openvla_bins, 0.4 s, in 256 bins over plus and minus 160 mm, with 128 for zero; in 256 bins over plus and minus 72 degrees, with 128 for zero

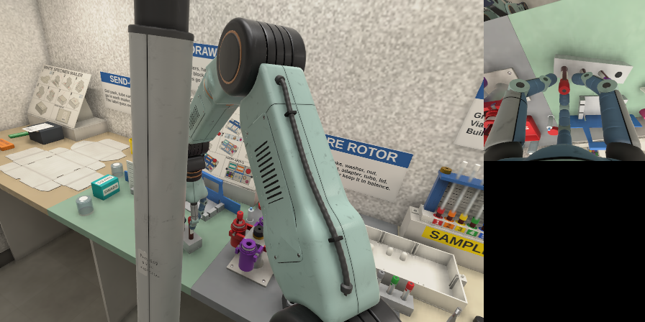R -151 175 796, -8 89 44, -36 -44 82, 28, tips 0 -22 147, 19 11 147, -19 11 147. Base. Camera 1474, 8 -89 -44

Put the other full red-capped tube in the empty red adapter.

128 128 128 128 128 128 29 128 133 128 123 125 128 132 126 128 128 128 128
